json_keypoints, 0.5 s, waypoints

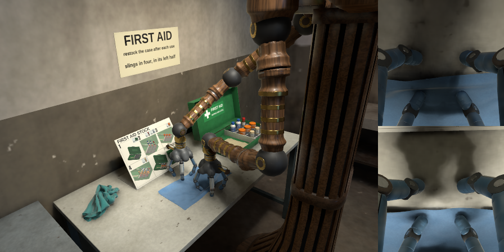R 594 129 819, 0 0 -100, -79 -62 0, 76, tips 0 -48 179, 47 0 179, 0 48 179, -47 0 179. L 383 154 819, 0 0 -100, -61 79 0, 85, tips 0 52 179, 52 0 179, 0 -52 179, -52 0 179. Base. Camera -231 1122 1678, 56 -73 -40, -81 -59 -5
{"right": {"points": [594.3, 129.0, 938.7, 632.1, 158.4, 818.7, 556.9, 99.4, 818.7], "thumb": [0.0, -47.7, 179.0], "index": [47.3, -0.3, 178.6], "middle": [0.2, 47.5, 179.0], "ring": [-47.0, 0.2, 178.5]}, "left": {"points": [382.7, 154.6, 939.2, 350.7, 195.8, 819.0, 414.9, 112.7, 819.3], "thumb": [0.0, 52.1, 179.2], "index": [52.1, -0.1, 179.0], "middle": [0.2, -52.5, 178.7], "ring": [-51.7, 0.1, 178.9]}, "base": [0.0, 0.0, 0.000]}

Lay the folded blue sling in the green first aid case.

{"right": {"points": [593.9, 128.4, 935.6, 631.5, 157.3, 815.6, 556.8, 98.9, 815.6], "thumb": [0.0, -47.7, 178.6], "index": [47.4, -0.4, 178.5], "middle": [0.2, 47.0, 179.4], "ring": [-47.7, -0.1, 178.4]}, "left": {"points": [382.8, 155.3, 934.8, 350.8, 196.4, 814.6, 415.1, 113.3, 815.0], "thumb": [0.0, 52.2, 179.2], "index": [52.4, -0.2, 179.0], "middle": [0.2, -52.6, 178.7], "ring": [-53.5, -0.8, 179.5]}}
